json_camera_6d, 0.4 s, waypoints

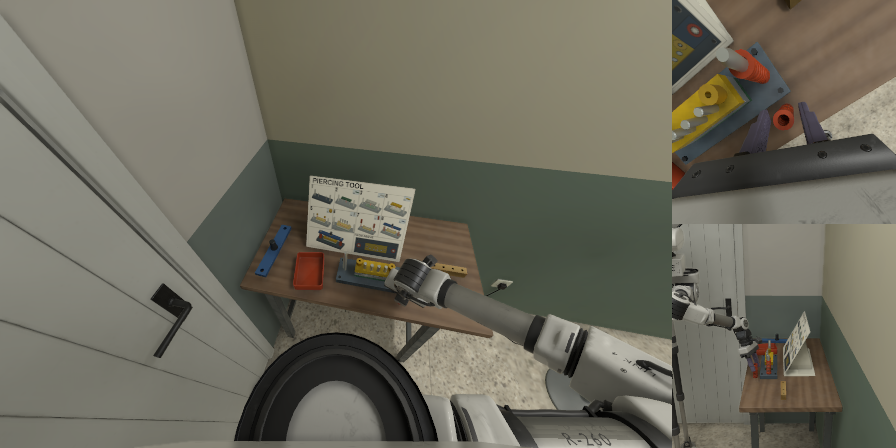R 204 206 684, 18 41 89, 83 42 -36, 40. Base. Head 0 49. Camera 708, 0 -66 -75
{"arm": {"position": [0.204, 0.206, 0.684], "rotation": [0.524, -0.808, 0.269, 0.832, 0.420, -0.362], "gripper": 0.040}, "base": [0.000, 0.000, 0.000], "head": [0.002, 0.851]}

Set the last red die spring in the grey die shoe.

{"arm": {"position": [0.204, 0.206, 0.684], "rotation": [0.524, -0.808, 0.269, 0.832, 0.420, -0.362], "gripper": 0.003}, "base": [0.000, 0.000, 0.000], "head": [0.002, 0.851]}
